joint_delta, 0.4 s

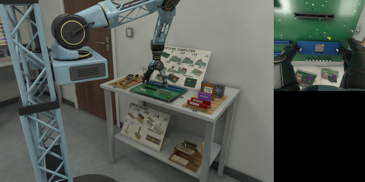R joints -2 70 43 90 -62 46 -44, 674 374 39, -1 1 -100, -45 89 2, 127, tips 0 -77 176, 30 95 176, 0 74 178, -30 95 176. Torso joints 647. Base. Camera -48 -911 570, 37 85 -38, 91 -41 -2

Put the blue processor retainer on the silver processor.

R502502503500496501502502t500499500i500500500m500501500r500500500 B500500500
